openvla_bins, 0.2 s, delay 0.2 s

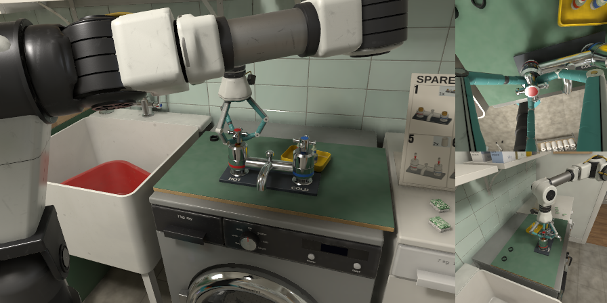R 29 -13 911, 7 88 48, 42 41 -81, 19, tips 0 -15 166, 15 9 167, -14 8 167. Base. Camera 1383, -6 -88 -48

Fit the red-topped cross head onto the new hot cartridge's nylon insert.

128 128 128 128 128 128 7 128 127 129 129 129 129 126 129 129 128 128 128
